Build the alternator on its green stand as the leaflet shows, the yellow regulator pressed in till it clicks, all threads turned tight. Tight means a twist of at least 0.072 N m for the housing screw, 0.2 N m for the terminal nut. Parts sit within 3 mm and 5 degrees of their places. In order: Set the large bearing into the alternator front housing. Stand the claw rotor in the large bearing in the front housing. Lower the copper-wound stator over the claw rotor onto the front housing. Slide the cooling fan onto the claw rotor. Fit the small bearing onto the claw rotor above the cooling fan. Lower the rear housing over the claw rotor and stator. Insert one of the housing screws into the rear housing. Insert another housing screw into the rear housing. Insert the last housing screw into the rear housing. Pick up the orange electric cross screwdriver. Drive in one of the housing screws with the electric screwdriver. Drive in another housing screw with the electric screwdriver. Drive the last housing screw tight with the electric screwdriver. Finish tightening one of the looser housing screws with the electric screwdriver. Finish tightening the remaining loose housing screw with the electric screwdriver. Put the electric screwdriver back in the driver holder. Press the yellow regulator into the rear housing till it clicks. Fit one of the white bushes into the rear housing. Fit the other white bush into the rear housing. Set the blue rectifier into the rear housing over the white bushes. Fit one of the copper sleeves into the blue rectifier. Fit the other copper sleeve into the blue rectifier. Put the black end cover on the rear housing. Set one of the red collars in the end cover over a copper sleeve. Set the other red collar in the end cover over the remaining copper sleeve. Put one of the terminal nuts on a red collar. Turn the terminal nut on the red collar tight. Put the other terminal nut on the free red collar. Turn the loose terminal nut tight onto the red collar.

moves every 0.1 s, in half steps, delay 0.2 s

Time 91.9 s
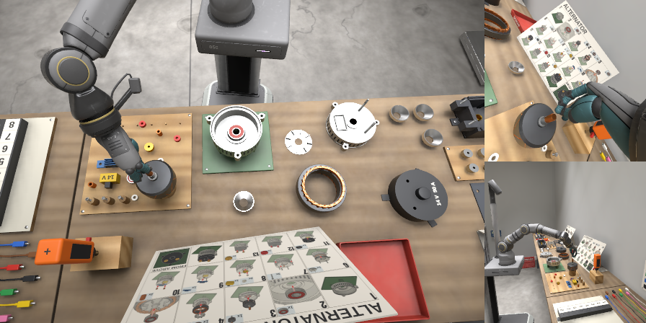C570 R448626291500600499543499410000t513545602i521541601m503541601e469568383

Rt497488504i502504501m499502501
Rt501493503i503507502m499503501
Rt519496501i507527504m500520507
Rt536511490i509550498m499548507
Rt540528475i508568479m501578488
Rt530528472i502556472m501571474
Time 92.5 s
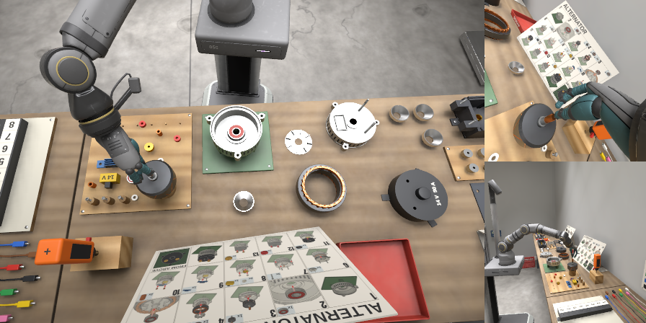C570 R448626291500600499543499410000t516537606i525550604m502546604e469569383

Rt514523478i499531478m502545473
Rt505512487i497511489
Rt501506494i498505494m501507492
Rt499504497m501503496
R496504503493498497500i499502498
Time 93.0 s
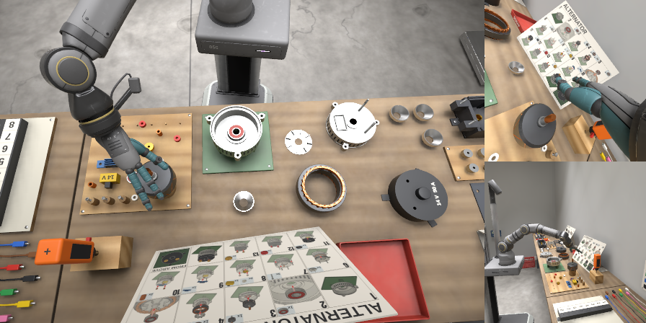C570 R448626291500600499543499410044t559569576i531621581m504630585e469569383

R495510507482494491500t499502499
R490522514469488483500t499503499
R487534518459484476500t500502499
R485546521455482475500
R485558519457484475500
